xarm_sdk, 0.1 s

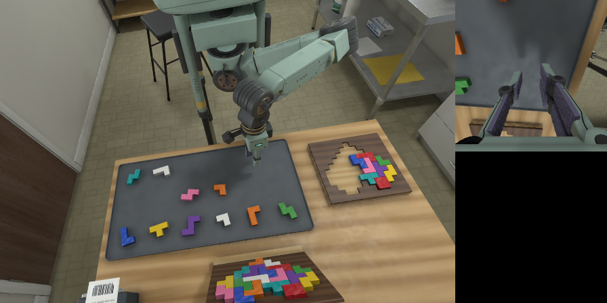R 556 23 77, 0 1 -100, -100 -7 0, 28. Base. Camera 942 -56 704, -56 0 -83, 14 98 -10
arm.set_servo_cartesian([556.2, 23.3, 76.8, -179.9, 0.7, -86.0])
arm.set_gripper_position(201)
base.move(0.0, 0.0, 0.0)

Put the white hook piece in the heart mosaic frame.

arm.set_servo_cartesian([546.7, -52.1, 76.8, -180.0, 0.2, -84.5])
base.move(-0.1, 0.1, 0.0)
